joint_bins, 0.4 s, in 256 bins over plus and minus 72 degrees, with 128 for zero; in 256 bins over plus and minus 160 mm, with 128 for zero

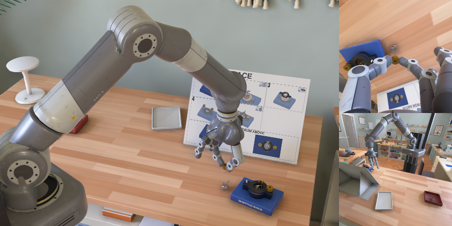R joints 30 44 19 94 -29 53 -103, 625 -121 104, 0 0 -100, 12 99 0, 13, tips 0 -20 175, 30 95 176, 0 17 177, -30 95 176. Torso joints 908. Base. Camera -292 -787 1013, 60 59 -54, 69 -73 -3

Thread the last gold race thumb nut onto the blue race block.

143 136 141 118 112 136 55 0 128 128 128 128 128 128 128 128 128 128 128 128 128 128 128 128
